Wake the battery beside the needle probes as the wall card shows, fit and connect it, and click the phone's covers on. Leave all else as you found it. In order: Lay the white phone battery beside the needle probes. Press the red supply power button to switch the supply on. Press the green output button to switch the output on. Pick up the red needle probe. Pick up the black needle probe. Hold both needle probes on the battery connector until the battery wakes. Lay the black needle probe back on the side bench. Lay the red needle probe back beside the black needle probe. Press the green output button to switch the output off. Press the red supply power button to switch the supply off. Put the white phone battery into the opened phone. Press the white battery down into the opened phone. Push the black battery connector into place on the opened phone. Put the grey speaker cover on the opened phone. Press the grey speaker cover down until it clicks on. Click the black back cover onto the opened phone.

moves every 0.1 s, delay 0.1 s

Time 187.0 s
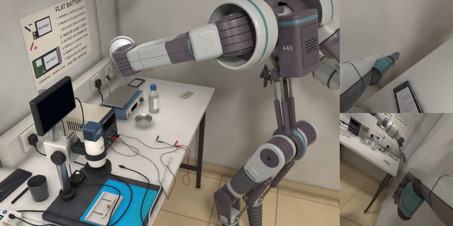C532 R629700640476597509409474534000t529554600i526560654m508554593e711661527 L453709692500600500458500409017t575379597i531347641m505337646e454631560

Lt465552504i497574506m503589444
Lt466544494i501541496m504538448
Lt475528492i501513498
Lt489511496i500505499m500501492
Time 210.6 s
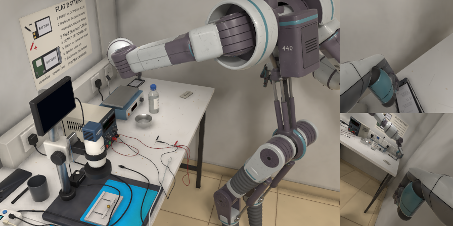C532 R629700640476597509409474534000t529554600i526560654m508554593e711661527 L452711689500600500458500409000t530445600i526440654m508445593e454632558

L500500499
hold
L499501499
hold
L500502500
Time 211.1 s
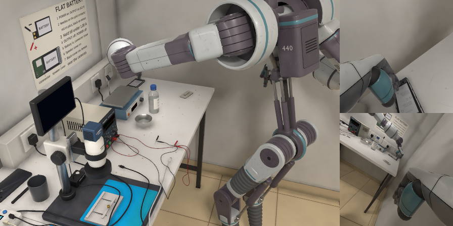C532 R629700640476597509409474534000t529554600i526560654m508554593e711661527 L451712689500600500458500409000t530445600i526440654m508445593e454632558

L500503501
L500503500
hold
L500501500500501500500
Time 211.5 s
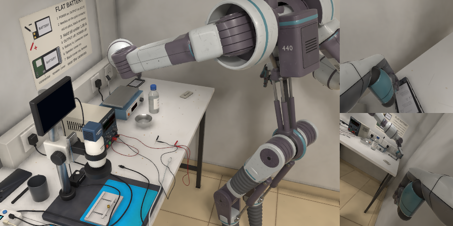C532 R629700640476597509409474534000t529554600i526560654m508554593e711661527 L451712689500600500458500409000t530446600i526440654m508445593e454633558

L500501500500503500500
L500501500500504500500
L500501500500503500500
Li500501500
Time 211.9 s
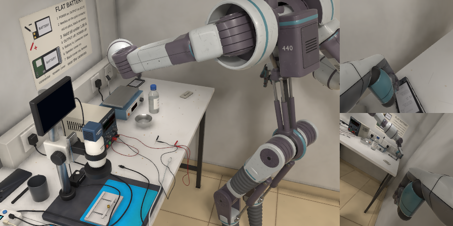C532 R629700640476597509409474534000t529554600i526560654m508554593e711661527 L451712689500600500454500411000t530446600i526440654m508445593e455633559

hold
hold
L500501500
Li500502499
hold
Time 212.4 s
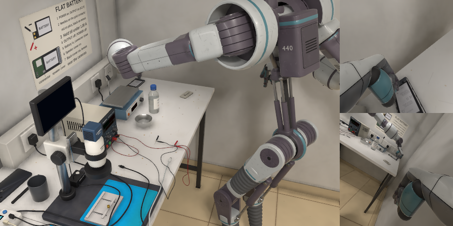C532 R629700640476597509409474534000t529554600i526560654m508554593e711661527 L452712689500600500454501411000t530445600i526440654m508445593e455633559

hold
L499501500500502500500i499499500
L499501500500503500500i499499501
L500502500i499498501
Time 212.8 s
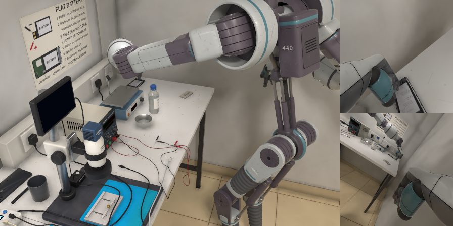C532 R629700640476597509409474534000t529554600i526560654m508554593e711661527 L452713689500600501452501412000t530445600i526441653m508445593e455633560

L500503500
L500505500i499500500
L500506500e500498502
L500507500e500499502
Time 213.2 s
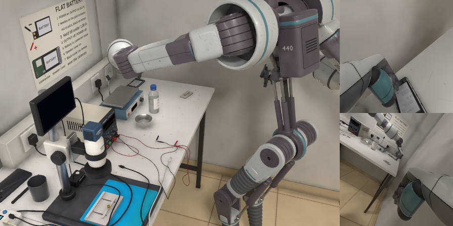C532 R629700640476597509409474534000t529554600i526560654m508554593e711661527 L452713689500600501451501413000t530445600i526442653m508445593e456633560

L500508500i499499500
L500509499i499498500
L499509499i499499500
L499510498
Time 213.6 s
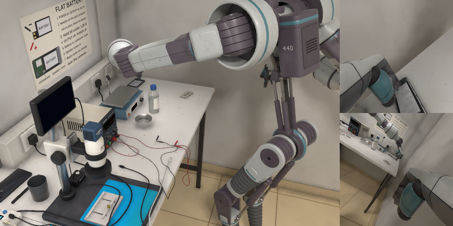C532 R629700640476597509409474534000t529554600i526560654m508554593e711661527 L452713690501600501451501413000t530445600i526443652m508445593e456633561

Li499497501
Li499498501
hold
hold
L499507498
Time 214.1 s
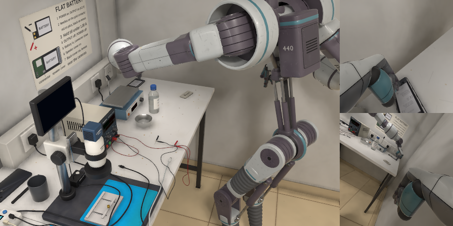C532 R629700640476597509409474534000t529554600i526560654m508554593e711661527 L452713690501600501451501413000t530445600i526443652m508445593e456633561

L499504498
L499502499i499498500
L500499499
L500495500i500501499
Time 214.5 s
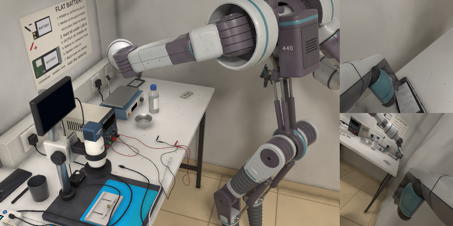C532 R629700640476597509409474534000t529554600i526560654m508554593e711661527 L452713689501600501451501413000t530445600i526442653m508445593e455633560

L499492500i499500500
Li500502500
hold
L501501500i500500501
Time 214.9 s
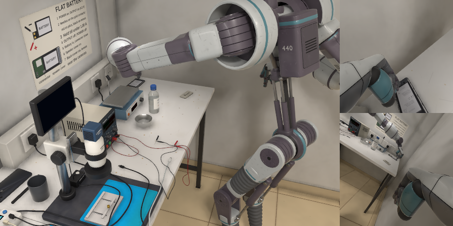C532 R629700640476597509409474534000t529554600i526560654m508554593e711661527 L451710689500600501451500413000t530445600i526441653m508445593e454632560

Li500499500
hold
hold
L498500505500499500500i500499500
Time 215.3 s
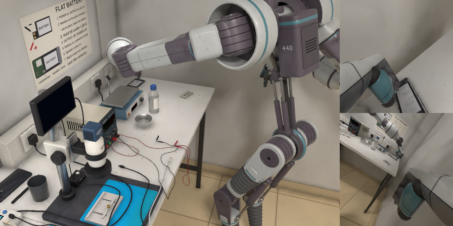C532 R629700640476597509409474534000t529554600i526560654m508554593e711661527 L451711689500600500451500413000t530446600i526441653m508445593e454632560

L496499510500498500500
L495500515499497500500
L494501516499497500500
L494501517500497500500
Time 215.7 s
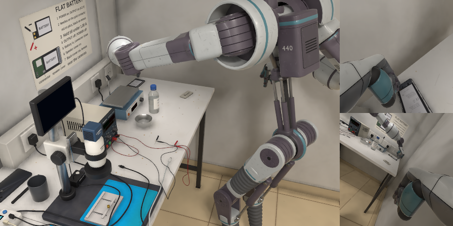C532 R629700640476597509409474534000t529554600i526560654m508554593e711661527 L450710694501600500454500411000t530446600i526441653m508445593e457631564

L493502515500497501500
L495505511500498501500
L497507506
L499509502
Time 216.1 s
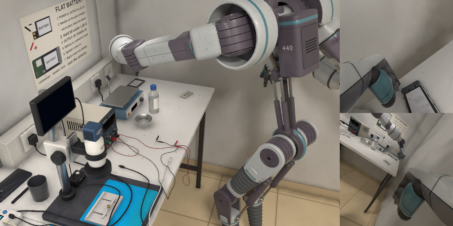C532 R629700640476597509409474534000t529554600i526560654m508554593e711661527 L447711699500600500457500410000t530446600i526441653m508445593e462630572

L500510500
L500507500
hold
L500500499
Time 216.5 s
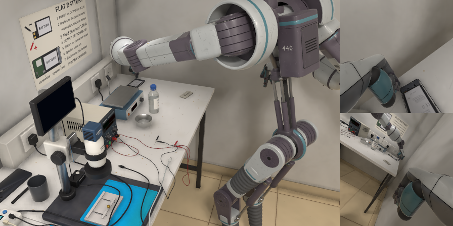C532 R629700640476597509409474534000t529554600i526560654m508554593e711661527 L447714700500600500457500410000t530446600i526441653m508445593e465632574

L500501498
L499501497
L498501497500499500500
Li499498501
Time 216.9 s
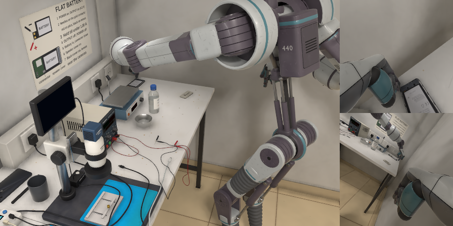C532 R629700640476597509409474534000t529554600i526560654m508554593e711661527 L447714699500600500457500410000t530446600i526441653m508445593e464632573

L499500498
L499501497
Li499500500
L499501499i500501500
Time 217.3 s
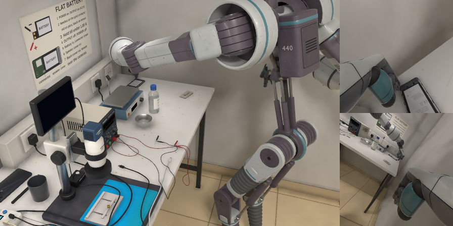C532 R629700640476597509409474534000t529554600i526560654m508554593e711661527 L447714698500600500458500409000t530446600i526439654m508445593e463632572

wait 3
Li500502499
hold
hold
Li500499501
L500501499i500498501
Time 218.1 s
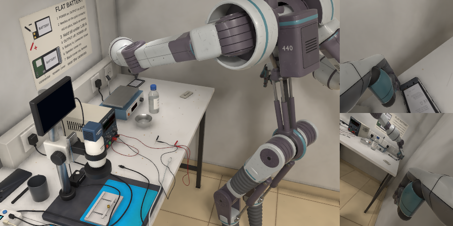C532 R629700640476597509409474534000t529554600i526560654m508554593e711661527 L446714698500600500458500409000t530445600i526441653m508445593e463632571

Li500499501
L500501499i500501500
L500501499
L499501499
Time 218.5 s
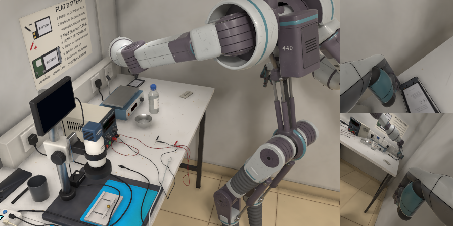C532 R629700640476597509409474534000t529554600i526560654m508554593e711661527 L446714697500600500458500409000t530445600i526440654m508445593e462632571

L499501499
hold
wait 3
L501495501i500502499e497495500
L503488503e494492499
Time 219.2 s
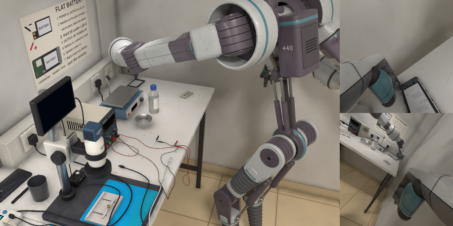C532 R629700640476597509409474534000t529554600i526560654m508554593e711661527 L446714697500600500458500409000t530445600i526440654m508445593e462632571

L505476501i500502499e488488493
L509469495499499498500i500500501e483487484
L520467484498498495500i500498501e477487472
L533475472497497493500
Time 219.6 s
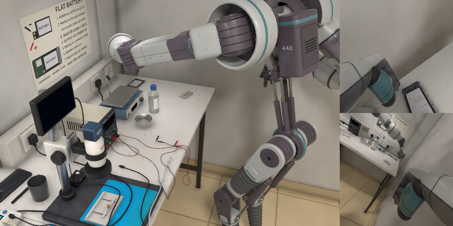C532 R629700640476597509409474534000t529554600i526560654m508554593e711661527 L448706697500600499458500409000t530445600i526442653m508445593e457628567

L539480466499496493500
L542481466501496493500
L544486466503496494500e480500455
L546489466505497495500e483500455
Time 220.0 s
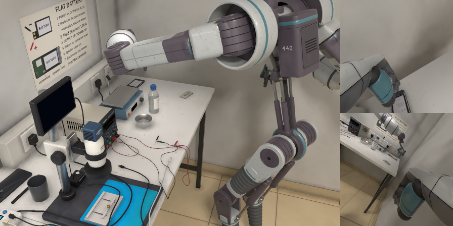C532 R629700640476597509409474534000t529554600i526560654m508554593e711661527 L463696684508600498463502407000t530446600i526440654m508445593e446626550

L547494465507497496500e486504454
L548497465510497498500e490508455
L549500465512497499500e494513455
L549500465513497500500e500520456
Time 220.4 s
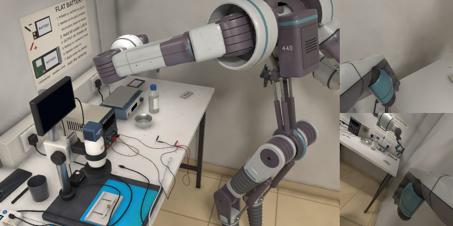C532 R629700640476597509409474534000t529554600i526560654m508554593e711662527 L483693670512599509469512406000t530446600i526440654m508445593e440627531

L547504467513496501500
L544505469513495501500
L540506472512494501500e519543461
L534505475511492501500e524544465
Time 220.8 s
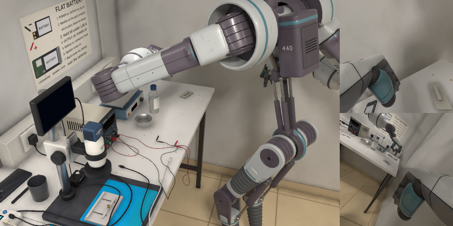C532 R629700640476597509409474534000t529554600i526560654m508554593e711661527 L502693656509595528474530408000t530446600i526440654m508445593e442639513

L532504478510491502500e530548467
L531505477510489502500e534547468
L530505477510488502500e536544470
L530504478510487502500e543547470
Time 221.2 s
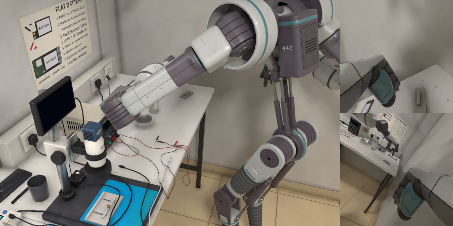C532 R629700640476597509409474534000t529554600i526560654m508554593e711661527 L515694646503590543486543411000t530446600i526440654m508445593e453657499

L530505478510485502500e553551470
L529505478510484503500e561551470
L529505478509483503500e568548471
L529506479509482503500e573544473
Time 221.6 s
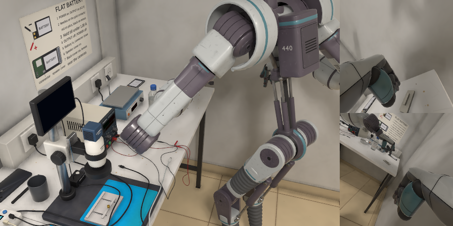C532 R629700640476597509409474534000t529554600i526560654m508554593e711661527 L526695637492583555503555417000t530446600i526440654m508445593e472676486

L527505480509481504500e575539476
L526506480508481504500e576533479
L525505481507481504500e574527482
L524505483507481505500e571521487
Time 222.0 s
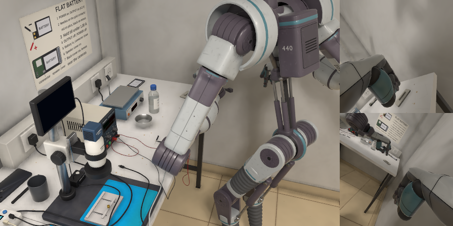C532 R629700640476597509409474534000t529554600i526560654m508554593e711661527 L536696629474575561521565427000t530446600i526440654m508445593e501692475

L523505484507481505500e566516491
L520504486506483504500e556512495
L512503491503489503500e533506499
Le513503501
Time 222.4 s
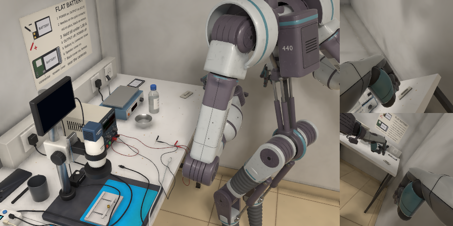C532 R629700640476597509409474534000t529554600i526560654m508554593e711661527 L544696621456567559535574442000t530446600i526440654m508445593e527698470

hold
hold
hold
L501501500
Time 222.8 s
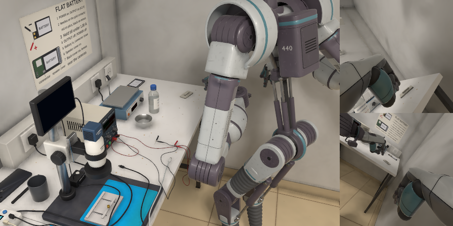C532 R629700640476597509409474534000t529554600i526560654m508554593e711661527 L545696620452566557536574444000t530446600i526440654m508445593e530699470

B500500502
B501502509
B502505518
B502507527
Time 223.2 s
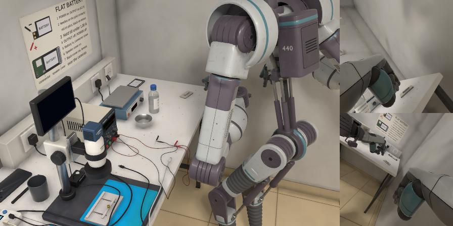C532 R628700640476597509409474533000t529554600i526560654m508554593e711661528 L544697620452566557536574444000t530446600i526440654m508445593e531699470

B502509535
B502511544
B503513552
B503514558
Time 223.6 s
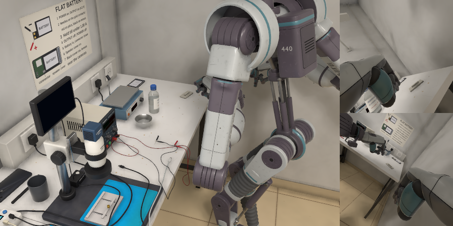C532 R613700641475597507406474524000t529554600i526560654m508554593e707661537 L532697613446567552542574448000t530446600i526440654m508445593e533699462

B504516564
B504518570
B504519575
B504519578
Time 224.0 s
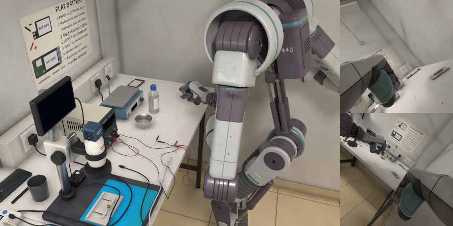C532 R586700639474597502404474506000t529554600i526560654m508554593e698661555 L512697596438567541551574456000t530446600i526440654m508445593e541699448

B504520581
B504521583
B504521585
B504521585
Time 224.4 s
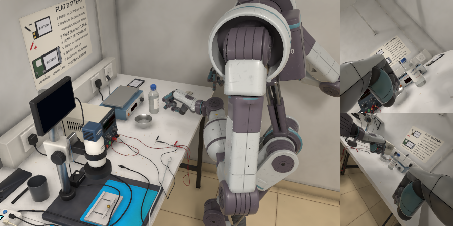C532 R553700629475597496405474483000t529554600i526560654m508554593e681661573 L491697570430567525560574469000t530446600i526440654m508445593e554699432

B504521584
B504521582
B504520579
B504519576
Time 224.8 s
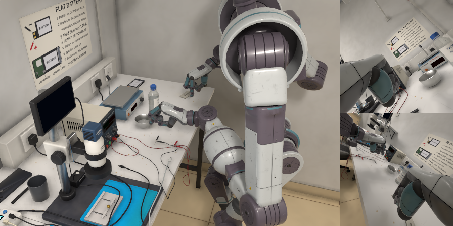C532 R522700610477597490412474460000t529554600i526560654m508554593e660661588 L476697538426567507565574485000t530446600i526440654m508445593e571699420

B504518571
B504516566
B503515560
B503513553
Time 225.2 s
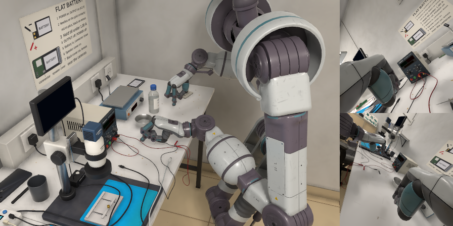C532 R500700589479597485422474443000t529554600i526560654m508554593e639661596 L470697508426567492567574499000t530446600i526440654m508445593e588699413

B503511546
B502509538
B502508530
B501505521
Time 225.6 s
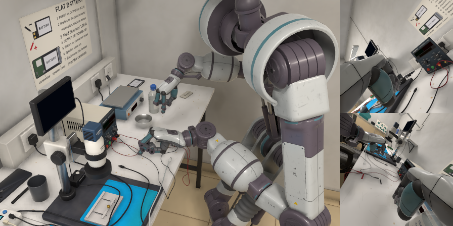C532 R488700572482597482431474432000t529554600i526560654m508554593e625661599 L470697488428567481566574508000t530446600i526440654m508445593e600699411

B501503512
hold
hold
hold
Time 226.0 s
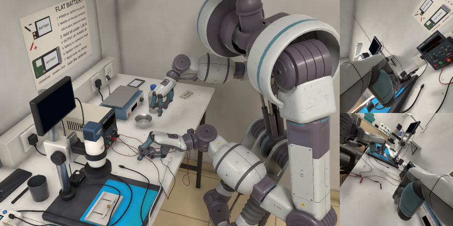C532 R485700567482597482434474429000t529554600i526560654m508554593e621661599 L470697482429567478566574511000t530446600i526440654m508445593e603699411

hold
hold
Rt500501501i500502501
Rt500501512i499516504m500501509
Rt497485541i498533505m499507532
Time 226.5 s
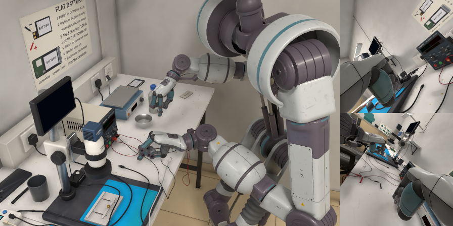C532 R485700567482597481434474430000t529554600i526560654m508554593e621661599 L470697482429567478566574511000t530446600i526440654m508445593e603699411

Rt494452551i503557501m497538554
Rt494438535i502550496m499564547
Rt496452511i503531495m501559526
Rt498474498i503514496m498537505
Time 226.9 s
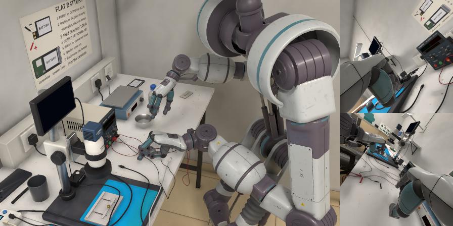C532 R485700567482597481434474429070t523513653i527615657m508590649e621661599 L470697482429567478566574511000t530446600i526440654m508445593e603699411

Rt499489498m499517500
hold
hold
Ri500506498
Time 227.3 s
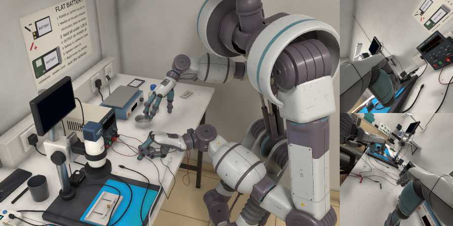C532 R485700567482597481434474430119t521486652i530624655m506629655e621661599 L470697482429567478566574511000t530446600i526440654m508445593e603699411

hold
R498499500t500506501i500502499m500499499
R481490503500502498500t500510502i500497500m500496500
R462479505499505495500t500511501i500495500m500493500
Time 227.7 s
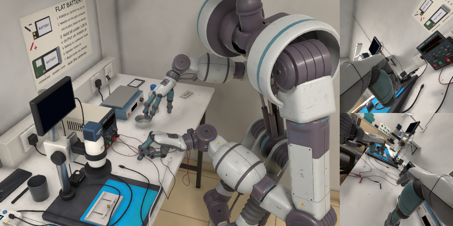C532 R484700567482597481434474430116t522490653i530624655m506629654e620662600 L470697482429567478566574511000t530446600i526440654m508445593e603699411

R450473505499507493500t500511500i500495499m500491500e440518534
R448473502500508493500t500505500m500490500e435517531
R450472498501509494500t500503500i500499498m500490500e434514527
R452470493502510495500t500503500i500497499m500495500e433511523
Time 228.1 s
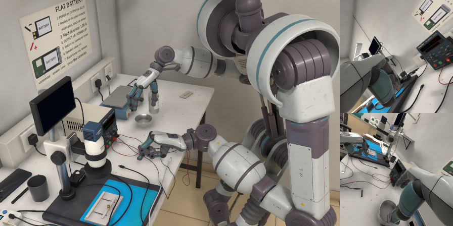C532 R464689569490598482424481437095t522501653i529616655m506617654e598668613 L470697483429567478566574511000t530446600i526440654m508445593e603699411

R453471489502511495500i500498499m500496500e432508519
R454472486502512496500i500498500e431505516
R455473482503512496500t500502500i500501500e429502513
R457473479504513495500t500509501i500496501m500497500e425499511
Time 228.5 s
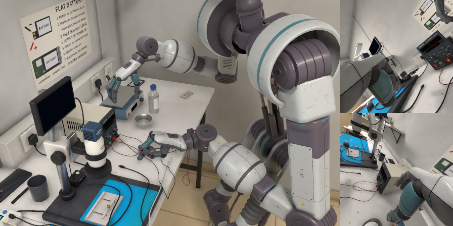C532 R444677565495599486414489450088t522504653i529613655m506612655e569671622 L470697482429567478566574511000t530446600i526440654m508445593e603699411

R460473475504513496500t499500500i500498500m499500500
R464477473504513496500t500498500m500501500
R468478472504513496500m500501500e429480508
R472479473504512496500e433464516
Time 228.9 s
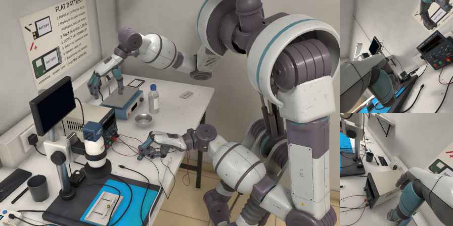C532 R428666555501600492405498468085t521506654i529611655m506612655e537669626 L470697482429567478566574511000t530446600i526440654m508445593e603699411

R474482474504511497500e436453519
R477484476504509497500e442454514
R481487477503508497500e448463504
R482487479502508498500e455480491
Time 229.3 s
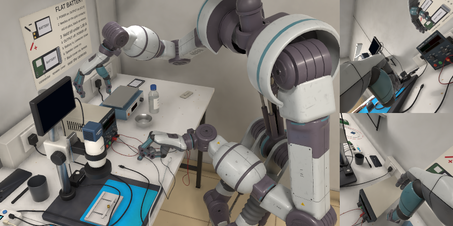C532 R417659545506600498402505483086t522505654i529611655m506612655e509652633 L470697483429566478566574511000t530446600i526440654m508445593e603699411

R482489479502508497500
R480488476502508497500
R478488472503508497500
R476489470503509497500
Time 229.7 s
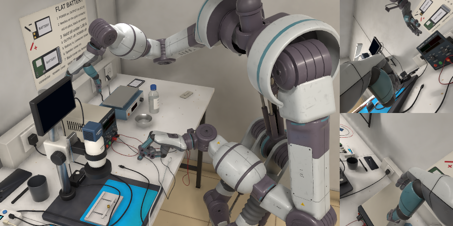C532 R409654536510600501401510495086t522505654i529611655m506612655e490648625 L470697483429566478566574511000t530446600i526440654m508445593e603699411

R472489465503509496500
R468490459503509496500
R466493455503508497500e452486451
R466498454503507498500e457470466
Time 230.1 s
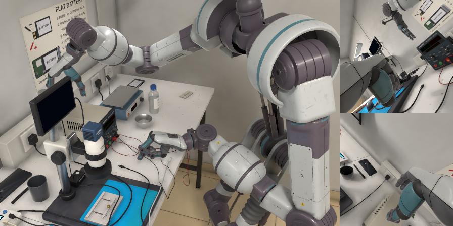C532 R397649521516599503402516509086t522505654i529611655m506612655e469650604 L470697483429566478566574511000t530446600i526440654m508445593e603699411

R467504457e464466476
R469512458500501501500e474481474
R471522459498498503500e485500472
R472528461497495505500e493509474
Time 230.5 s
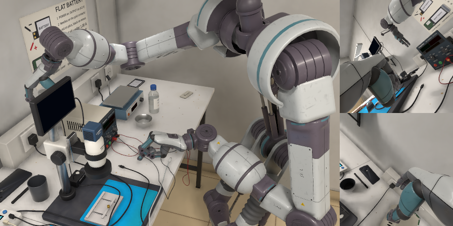C532 R383652502518598505403517515086t522505654i529611655m506612655e453639590 L470697483429567478566574511000t530446600i526440654m508445593e603699411

R472534464497495506500
R472537467497495507500
R473539470498497506500
R473539474498498506500
